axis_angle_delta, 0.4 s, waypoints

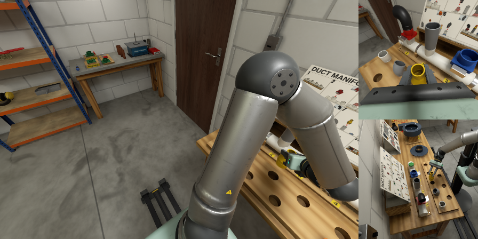R 47 -453 144, 58 -58 -57, -70 -71 0, 31. Base. Camera 3 106 646, 62 -39 -68, -54 -84 0

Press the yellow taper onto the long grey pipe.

position: 4.1 -9.6 12.1; rotation: 0.01 0.03 -1.00 4.6; gripper: 2.2
base: 0.0 0.0 0.0
